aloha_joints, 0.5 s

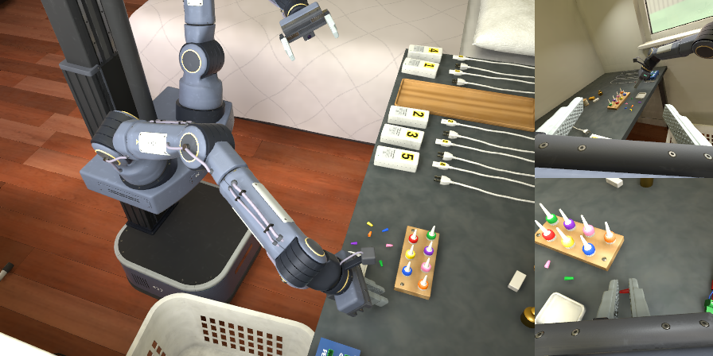R joints 1 67 -54 36 75 62 104, 776 -318 36, 60 37 -71, 53 -85 0, 14. L joints -1 -5 -15 120 78 57 38, 442 158 273, 61 -79 -11, -75 -53 -39, 110. Torso joints 336. Camera 814 -808 864, -34 61 -72, 90 43 -6
[-0.010, -0.093, -0.255, 2.095, 1.359, 0.994, 0.659, 1.00, 0.026, 1.169, -0.950, 0.631, 1.309, 1.089, 1.823, 0.12, 0.336]

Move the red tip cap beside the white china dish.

[-0.010, -0.093, -0.254, 2.095, 1.360, 0.994, 0.659, 1.00, 0.114, 1.174, -0.888, 0.603, 1.304, 1.229, 1.633, 0.10, 0.336]
